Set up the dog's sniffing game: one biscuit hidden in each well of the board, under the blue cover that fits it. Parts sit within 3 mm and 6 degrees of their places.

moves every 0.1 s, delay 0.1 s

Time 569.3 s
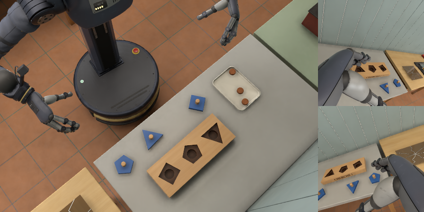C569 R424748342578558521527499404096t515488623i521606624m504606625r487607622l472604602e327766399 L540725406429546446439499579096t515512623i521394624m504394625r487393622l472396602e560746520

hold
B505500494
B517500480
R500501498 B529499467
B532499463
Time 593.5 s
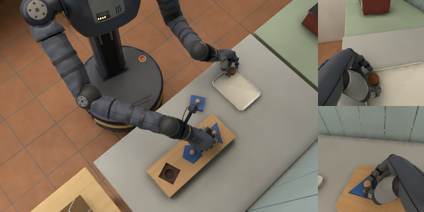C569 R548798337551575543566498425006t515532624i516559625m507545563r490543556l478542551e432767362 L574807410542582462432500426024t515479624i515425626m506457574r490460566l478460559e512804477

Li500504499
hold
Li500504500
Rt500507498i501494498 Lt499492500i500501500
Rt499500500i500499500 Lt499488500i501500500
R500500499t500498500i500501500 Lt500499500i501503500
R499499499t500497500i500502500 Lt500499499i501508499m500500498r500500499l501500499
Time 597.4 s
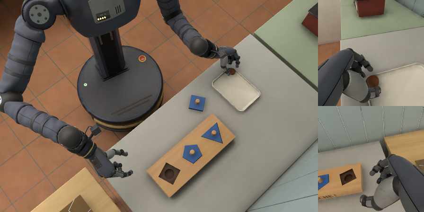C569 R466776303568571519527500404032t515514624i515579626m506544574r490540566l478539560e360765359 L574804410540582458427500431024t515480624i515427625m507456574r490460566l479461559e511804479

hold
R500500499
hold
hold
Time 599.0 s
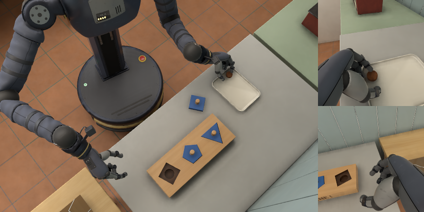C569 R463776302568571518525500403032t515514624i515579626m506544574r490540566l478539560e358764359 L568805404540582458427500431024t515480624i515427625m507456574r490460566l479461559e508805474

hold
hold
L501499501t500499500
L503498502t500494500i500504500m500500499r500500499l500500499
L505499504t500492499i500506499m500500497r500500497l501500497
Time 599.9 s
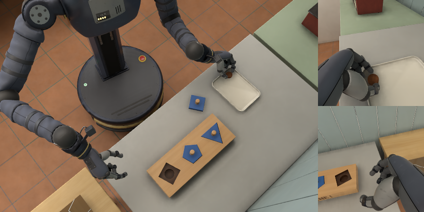C569 R463776302568571518525500403032t515514624i515579626m506544574r490540566l478539560e358764359 L570806406539582458427500431017t515475624i515430625m507456573r490460565l479461558e509805475

L500504500500500501500l500500501
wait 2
L500501500
Li500501500
Lt500496500i500504500
Lt500490500i501511500
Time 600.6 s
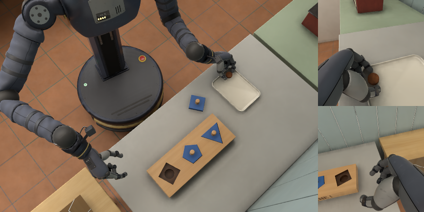C569 R463776302568571517525500403032t515514624i515579626m506544574r490540566l478539560e358764359 L570807406539582458427499431021t515478624i515428625m507456574r490460566l478461559e509805476

Lt500496500i500504500r500500499
Lt500493499i501507499m500500497r500500497l501499498
L500499500i501506498
L500492500t500493498i501507498m500500497r500500497l501499497
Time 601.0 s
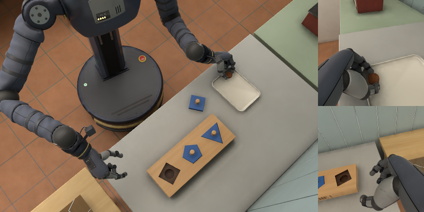C569 R463776302568571517525500403032t515514624i515579626m506544574r490540566l478539560e358764359 L570807406539582458427499431013t516472624i515433626m507456573r490460565l478461559e509805476

L499484498500501500500t500494499i500505499m500500497r500500497
L492481487500507500500t500496499i500503499m500500497l500500498
L485482474500513500500m500500497r500499498l500500498
L480484465500516499500e508497483
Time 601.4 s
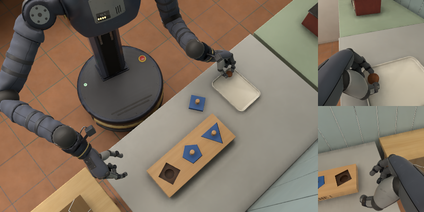C569 R463776302568571517525500403032t515514624i515579626m506544574r490540566l478539560e358764359 L568800402536582455422499437011t515471624i515434625m507456569r490460561l479460555e511804471

L477487461500517500500e507497481
L476489460500517500500e504497479
L476490459500517500500e503497478
L476491458500517500500e502496477
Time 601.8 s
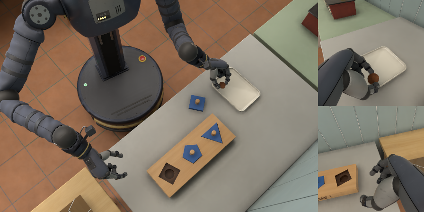C569 R463776302568571517525500403032t515514624i515579626m506544574r490540566l478539560e358764359 L557795384524582448409500459011t515471624i515434625m507456567r490459560l479460554e513803462

L476492458499517500500e501495477
L476492459499517500500e501495478
L476493459500517501500i500504500m500500501e504493477
L476494458500517501500t501496499m499500500e517489478
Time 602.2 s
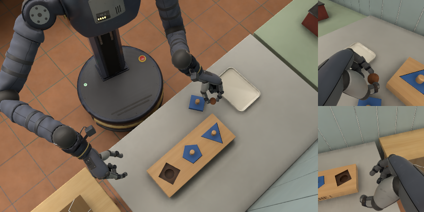C569 R463776302568571517525500403032t515514624i515579626m506544574r490540566l478539560e358764359 L547792367511582444402500480011t515471624i515434625m507456567r490459560l479460554e514801454

L476495458499516500500t501495499i501505499m500500499r500499499l500499499e530484480
L477495458499516500500t501494499i501507498r500499498e534479480
L477496458500517500500m500499498l500499499e531477478
L476497458500517501500l500500499e519480477
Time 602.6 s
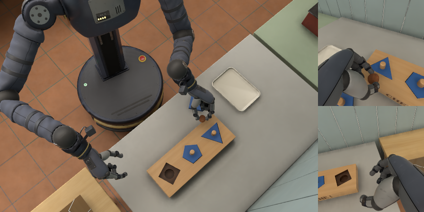C569 R463776302568571517525500403032t515514624i515579626m506544574r490540566l478539560e358764359 L536789348497582443400500506010t516471624i516435625m507456567r490458559l478459554e524794444

L476498458500517501500r500500499e514480476
L476499458499517501500t500494499m500500499e510480476
L477500458499517500500e509478476
L476502457499517500500e503478475
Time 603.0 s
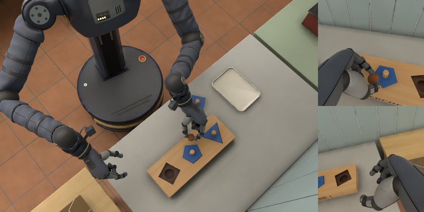C569 R463776302568571517525500403032t515514624i515579626m506544574r490540566l478539560e358764359 L524788329482582446405500531010t516470624i515435625m506455565r490458558l478459553e531785433

L476504457500516501500e495482475
L476508458500516501500
L477512460499517500500
L482515468499517500500
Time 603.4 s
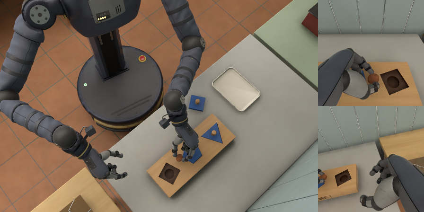C569 R463776302568571517525500403032t515514624i515579626m506544574r490540566l478539560e358764359 L513791310469582452416499554010t515470624i515435625m506455564r490458558l478459553e529776421

L489515478499515500500
L495509489499509500500
hold
Li500504499
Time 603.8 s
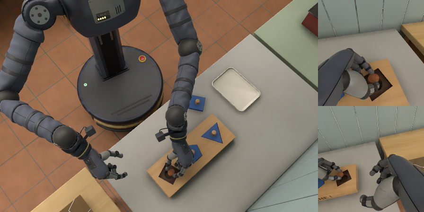C569 R463776302568571517525500403032t515514624i515579626m506544574r490540566l478539560e358764359 L507796300460582460429500570010t515470624i515435625m506455564r490458558l478459553e526772415

Lt500497499i500502500m500500501
L500502500r500500501
L499509499t500499500i500501500r500500501
L497514499500501501500t500501500i500500499m500500499r500500499
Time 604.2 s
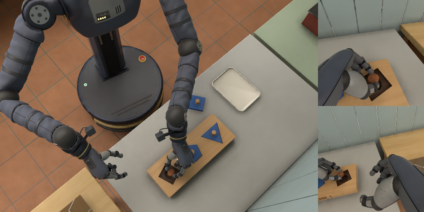C569 R463776302568571518525500403032t515514624i515579626m506544574r490540566l478539560e358764359 L507796300460582459429500571010t515470624i515434625m506455565r490458558l478459553e526773415

L498512500t500503500i500499499r500500499
L500506500t500503500i500497500
Lt500503500
L500500501t500503500m500500502r500500501l500500501
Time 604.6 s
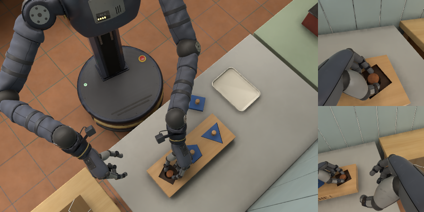C569 R463776302568571518525500403032t515514624i515579626m506544574r490540566l478539560e358764359 L506801300459582460430500571014t515473624i515433625m507455564r490458558l478459553e525774416

Lt500503500m500501505r500502503l500500503
Lm500501507r500503504
L500498500i500499500m500501506r500502504l500500503
L500491500m500500505
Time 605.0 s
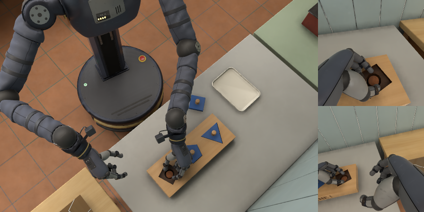C569 R463776302568571518525500403032t515514624i515579626m506544574r490540566l478539560e358764359 L506801300459582460430500571017t515476624i515431625m507457569r490460561l478459555e525774416

L501484502m500500502r500499504l501501503
L507480515500498500500m500499502l501501503
L513480530499497501500r500500502l500500501e523509522
L518486542498496502500r500499501l500501501e528514533
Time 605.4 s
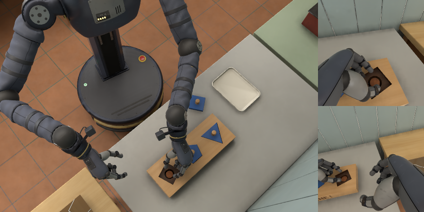C569 R463776302568571518525500403032t515514624i515579626m506544574r490540566l478539560e358764359 L507795303459582459429500570018t515476624i515430625m507457573r490460565l479460558e527774417

L521492548498496502500
L521496550499496502500
L521499550499497501500
L521501550498497501500
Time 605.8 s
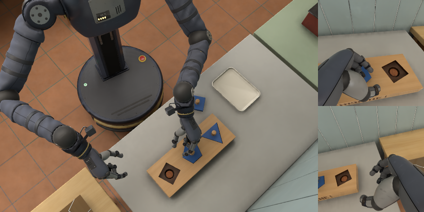C569 R463776302568571518525500403032t515514624i515579626m506544574r490540566l478539560e358764359 L516790322460579454424500566018t515476624i515430625m507456574r490460566l478461559e539781434

L521502551498496502500
L521503551499496502500e520502552
L521503550499497502500
L521504550499497502500
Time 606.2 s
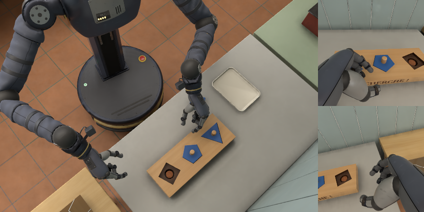C569 R463776302568571518525500403032t515514624i515579626m506544574r490540566l478539560e358764359 L525791345462577450421500561018t515476624i515430625m507456574r490459566l478461560e547784456

L521505550499496501500
L521506550498496501500
L520507548498497502500
L515508541499497502500
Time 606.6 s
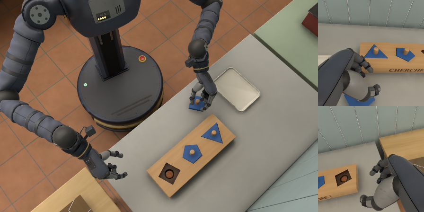C569 R463776302568571518525500403032t515514624i515579626m506544574r490540566l478539560e358764359 L536793370463575445417500556018t515476624i515430625m507456574r490459566l478461560e554778489

L511507530499497501500e504481537
L506504515
L502502504500499500500
hold
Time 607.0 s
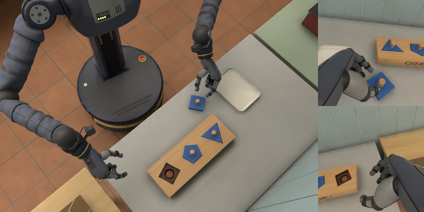C569 R463776302568571517525500403032t515514624i515579626m506544574r490540566l478539560e358764359 L540795380464574443415500553018t515476624i515430625m507456574r490459566l478461560e555773499

hold
L496508494t500501500i500499500
L492516488
L491517486
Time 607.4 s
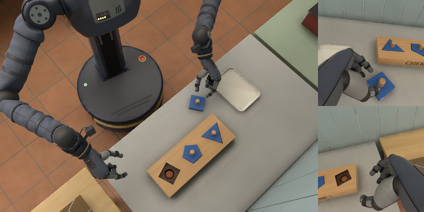C569 R463776302568571517525500403032t515514624i515579626m506544574r490540566l478539560e358764359 L539797379464574442415500553019t515476624i515430625m507456574r490459566l478461560e554775498

L493514488
L495509493
L497505497
hold
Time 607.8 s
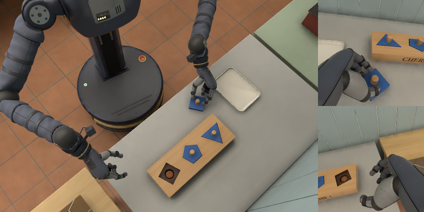C569 R463776302568571518525500403032t515514624i515579626m506544574r490540566l478539560e358764359 L536803374464574443415500553020t515477624i515429625m507456574r490459566l478461560e549781493

L500501499
hold
hold
Lt500496500i500504500
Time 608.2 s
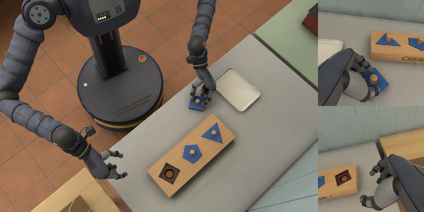C569 R463776302568571518525500403032t515514624i515579626m506544574r490540566l478539560e358764359 L536804374464574443415500553020t515477624i515429625m507456574r490459566l478461560e549782493

Lt500488500i500512500
hold
Lt500499500i500502500
Lt501495498i501505498m500500499r500500499l500500499
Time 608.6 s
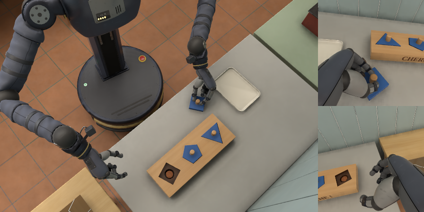C569 R463776302568571518525500403032t515514624i515579626m506544574r490540566l478539560e358764359 L536804374464574442415500553007t515469625i515438626m507456574r490459566l478461560e549782493

Lt501490496i502511496m500500497r500500497l501500497
L500498500t501485496i502514496
L500491500t501487497m500500497r500500497l501499497
L500482498i502513496m500500497r500500497l501499497
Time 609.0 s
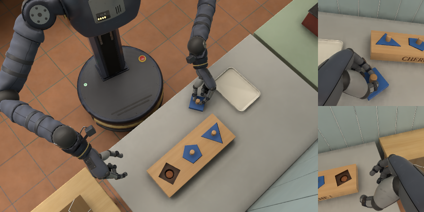C569 R463776302568571518525500403032t515514624i515579626m506544574r490540566l478539560e358764359 L536803374464574443415500553004t515467624i516439625m507456572r491460563l479461557e549782493

L496477488500502499500m500500497
L490474475501504498500m500500497r499500497l500500498
L486478464501504498500m500500497l500500498e503505452
L484483457501505498500m500500497r500499497l500500498
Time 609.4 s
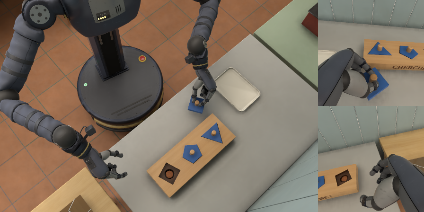C569 R463776302568571517525500403032t515514624i515579626m506544574r490540566l478539560e358764359 L532792364463575445417501556005t515467624i516439625m507456567r490460559l479460553e551783478

L483487454501505498500
L482488454501504498500m500500497r500499498l500499499
L482491454501504498500
L482493454500504498500
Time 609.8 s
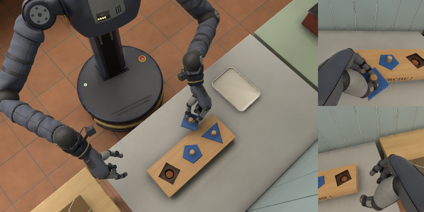C569 R463776302568571517525500403032t515514624i515579626m506544574r490540566l478539560e358764359 L525788346462577448421502561005t515467624i516439625m507456564r490459557l479460552e548784460

L482494453500504498500m500499499r500499499l500499499
L482496453501505498500
L482498453501505498500e485486458
L482500453500504498500e483485460
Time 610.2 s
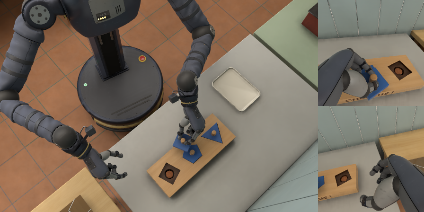C569 R463776302568571517525500403032t515514624i515579626m506544574r490540566l478539560e358764359 L516786322460579453427504568005t515467624i516439625m507455563r490458556l478458551e540779434

L482504454500504498500e479485462
L483507456500504498500e477485465
L487511464500504498500e481487473
L491513475501503498500
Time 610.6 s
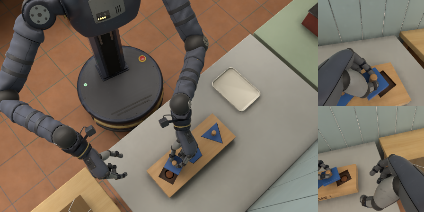C569 R463776302568571517525500403032t515514624i515579626m506544574r490540566l478539560e358764359 L509788305460581456431505572005t515467624i516439625m507455563r490458556l478458551e533774421

L496508488
L500503497
L501501501499500500500
hold
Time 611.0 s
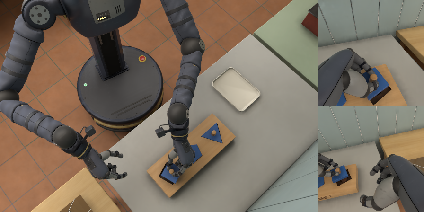C569 R463776302568571518525500403032t515514624i515579626m506544574r490540566l478539560e358764359 L507791300460581458433505574005t515467624i516439625m507455563r490458556l478458551e529771416

L500501500
L497504500500498499500
L494508500499497499500
L495508500499498499500
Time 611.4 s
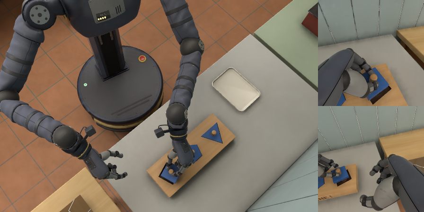C569 R463776302568571518525500403032t515514624i515579626m506544574r490540566l478539560e358764359 L507792300462582457432506573005t515467624i516439625m507455563r490458556l478458551e528772416

L498505500
L499504500500500501500
L498504500500500502500
L500504501499500504500
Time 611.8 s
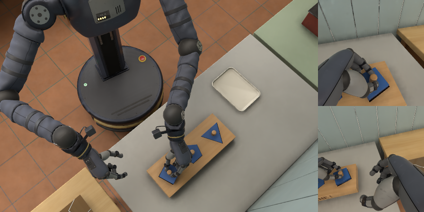C569 R463776302568571518525500403032t515514624i515579626m506544574r490540566l478539560e358764359 L505795300462581456431506572005t515467624i516439625m507455563r490458556l478458551e526774416

L502505501498500506500
L504506501497500508500
L504507501497500508500
L502505501499500505500
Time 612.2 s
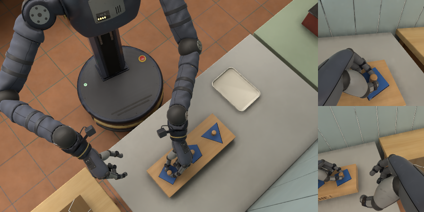C569 R463776302568571518525500403032t515514624i515579626m506544574r490540566l478539560e358764359 L506798300453575453430501572005t515467624i516439625m507455563r490458556l478458551e527776419

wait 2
L500500500t501490497i501510497
Lt500497499i500503499
L501499501t500501500i500499500
L501497501t500502500i500498500
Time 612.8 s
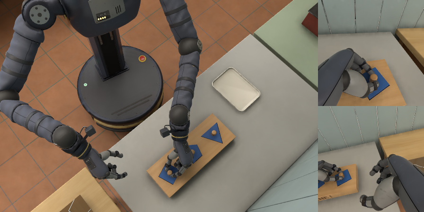C569 R463776302568571518525500403032t515514624i515579626m506544574r490540566l478539560e358764359 L506798300452574453430500572006t515467624i515439625m507455563r490458556l478458551e527776419

L503490503t500503500i500497500
L506482506t500504500i500496500
L512477513499499501500t500511500i500489500m500502503r500501502l500501504
L518475521499498501500t500515500i500486500m499501506r500502506l500501503
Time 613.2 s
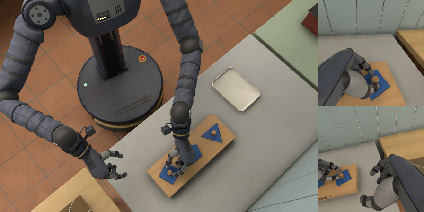C569 R463776302568571518525500403032t515514624i515579626m506544574r490540566l478539560e358764359 L508793302452574453430500572011t515471624i515435625m507455563r490458556l478458551e529776420

L522477528499498501500m499500506r500500505l501502506e525501521
L525479531499498501500i500494500m500500506r500501503l500501503
L527480533499498502500m500501505r500500502l500500503
L526480532499498502500m500501504r500500502l500500502
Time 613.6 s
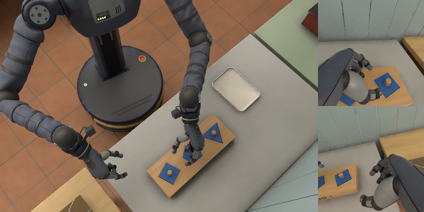C569 R463776302568571518525500403032t515514624i515579626m506544574r490540566l478539560e358764359 L517783313453573450428501569031t515485624i515422625m506456570r490459562l479460556e539777429

L521483526499498501500r500500502
L515486518499498501500r500500502
L507493510r500500502l500500501
hold
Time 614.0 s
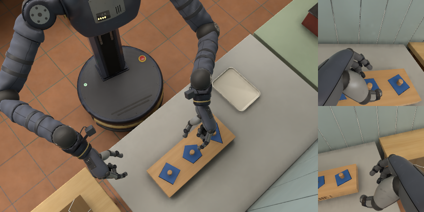C569 R463776302568571518525500403032t515514624i515579626m506544574r490540566l478539560e358764359 L526775324453571447425500567032t515486624i515421625m506457574r490459564l478460558e546777438

hold
L500500499
hold
hold
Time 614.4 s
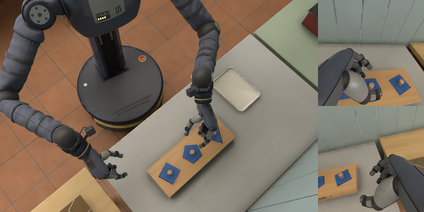C569 R463776302568571518525500403032t515514624i515579626m506544574r490540566l478539560e358764359 L527775325453570447425500567032t515486624i515421625m506457574r490459566l478460559e546777439

hold
hold
hold
hold
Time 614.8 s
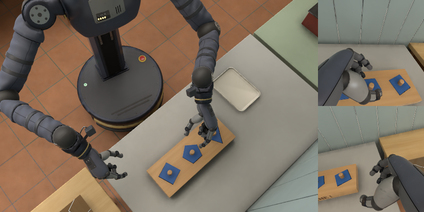C569 R463776302568571518525500403032t515514624i515579626m506544574r490540566l478539560e358764359 L527775325453570447425500567032t515486624i515421625m506457574r490459566l478460559e546777439

hold
hold
hold
hold
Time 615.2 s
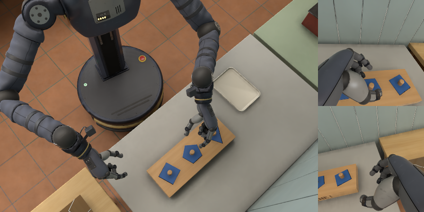C569 R463776302568571518525500403032t515514624i515579626m506544574r490540566l478539560e358764359 L527775325453570447425500567032t515486624i515421625m506457574r490459566l478460559e546777439

done
